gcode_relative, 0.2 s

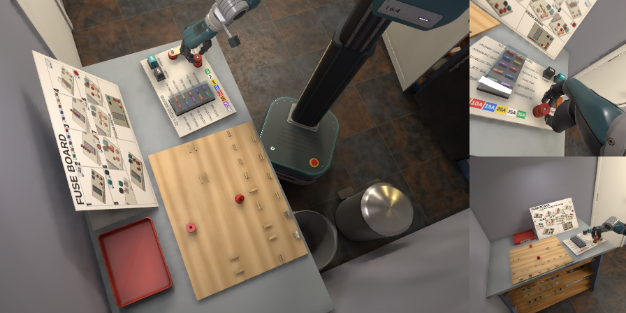R 187 -486 59, 1 0 -100, 55 -84 1, 16, tips 3 31 122, 25 63 125, 6 62 124, -10 43 56, -22 42 51. Base. Camera 796 -244 1045, -32 -2 -95, -31 95 8

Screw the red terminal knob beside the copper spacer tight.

G91 G1 X0.1 Y0.2 Z2.7 A-0.1 B0.0 C2.3 S18.7
M100 (thumb) 0.3 -1.0 0.0
M100 (index) 0.3 2.1 0.1
M100 (middle) 0.2 2.1 0.1
